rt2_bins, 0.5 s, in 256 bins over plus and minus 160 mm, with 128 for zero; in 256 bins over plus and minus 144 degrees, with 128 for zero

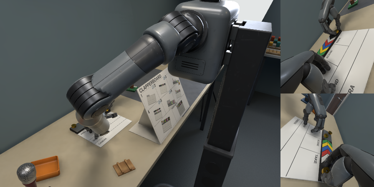R 531 -29 34, -1 0 -100, 45 89 0, 15, tips 17 31 123, 25 61 124, 6 63 124, -13 42 57. L 457 170 20, 0 0 -100, -85 53 1, 37, tips 17 -21 124, 26 -74 124, 6 -74 125, -13 -40 66. Base. Camera -115 779 711, 41 -77 -49, -87 -49 4

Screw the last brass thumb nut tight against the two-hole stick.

0 128 129 128 128 128 89 255 128 130 127 128 129 128 128 127 128 128 129 127 128 128 128 128 128 128 149 128 128 128 128 129 128 128 128 128 128 128 128 128 128 128
